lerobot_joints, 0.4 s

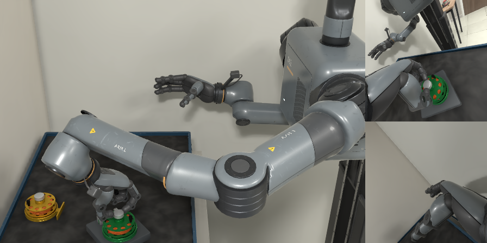R joints -47 6 -11 141 -34 0 113, 423 -247 165, 81 58 -6, 58 -79 21, 96, tips 17 -13 122, 29 106 123, 6 107 125, -18 107 121. L joints 64 50 -55 77 114 -99 -98, 563 177 66, 1 0 -100, 75 66 1, 9, tips 17 -28 107, 26 -65 109, 6 -44 69, -13 -40 61. Torso joints 740. Base. Camera 471 1053 783, -6 -87 -48, -100 6 0
{"right_j1.pos": -47.4, "right_j2.pos": 5.5, "right_j3.pos": -11.4, "right_j4.pos": 140.8, "right_j5.pos": -33.8, "right_j6.pos": -0.3, "right_j7.pos": 112.6, "right_grip.pos": 100, "right_thumb_x.pos": 16.8, "right_thumb_y.pos": -12.7, "right_thumb_z.pos": 121.9, "right_index_x.pos": 29.1, "right_index_y.pos": 106.0, "right_index_z.pos": 123.5, "right_middle_x.pos": 5.6, "right_middle_y.pos": 107.0, "right_middle_z.pos": 124.6, "right_ring_x.pos": -18.0, "right_ring_y.pos": 106.8, "right_ring_z.pos": 121.1, "left_j1.pos": 64.3, "left_j2.pos": 49.9, "left_j3.pos": -55.0, "left_j4.pos": 77.1, "left_j5.pos": 114.4, "left_j6.pos": -99.3, "left_j7.pos": -97.6, "left_grip.pos": 10, "left_thumb_x.pos": 17.2, "left_thumb_y.pos": -28.5, "left_thumb_z.pos": 106.9, "left_index_x.pos": 25.6, "left_index_y.pos": -64.8, "left_index_z.pos": 109.0, "left_middle_x.pos": 5.6, "left_middle_y.pos": -43.8, "left_middle_z.pos": 69.3, "left_ring_x.pos": -13.2, "left_ring_y.pos": -40.1, "left_ring_z.pos": 61.3, "t1.pos": 740.1, "forward.pos": 0.0, "left.pos": 0.0, "turn_left.pos": 0.0}

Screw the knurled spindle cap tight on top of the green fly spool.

{"right_j1.pos": -47.3, "right_j2.pos": 5.7, "right_j3.pos": -11.3, "right_j4.pos": 140.8, "right_j5.pos": -33.6, "right_j6.pos": -0.3, "right_j7.pos": 112.7, "right_grip.pos": 100, "right_thumb_x.pos": 16.8, "right_thumb_y.pos": -12.7, "right_thumb_z.pos": 121.9, "right_index_x.pos": 29.1, "right_index_y.pos": 105.9, "right_index_z.pos": 123.5, "right_middle_x.pos": 5.6, "right_middle_y.pos": 107.0, "right_middle_z.pos": 124.6, "right_ring_x.pos": -18.0, "right_ring_y.pos": 106.8, "right_ring_z.pos": 121.1, "left_j1.pos": 52.9, "left_j2.pos": 66.0, "left_j3.pos": -50.3, "left_j4.pos": 99.0, "left_j5.pos": 109.4, "left_j6.pos": -66.7, "left_j7.pos": -52.7, "left_grip.pos": 14, "left_thumb_x.pos": 16.4, "left_thumb_y.pos": -25.9, "left_thumb_z.pos": 107.0, "left_index_x.pos": 25.5, "left_index_y.pos": -66.2, "left_index_z.pos": 108.9, "left_middle_x.pos": 5.6, "left_middle_y.pos": -43.9, "left_middle_z.pos": 69.5, "left_ring_x.pos": -13.2, "left_ring_y.pos": -40.2, "left_ring_z.pos": 61.7, "t1.pos": 740.1, "forward.pos": 0.0, "left.pos": 0.0, "turn_left.pos": 0.1}
